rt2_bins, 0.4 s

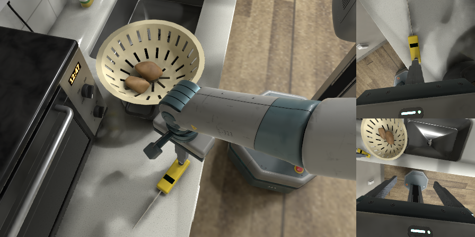R 436 75 419, 0 0 -100, 0 -100 0, 128. L 473 528 62, 0 0 -100, 92 -38 0, 0. Camera 427 765 730, 11 -45 -88, -97 -23 0

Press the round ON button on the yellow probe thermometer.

0 128 128 128 128 128 128 0 128 128 125 128 128 128 255
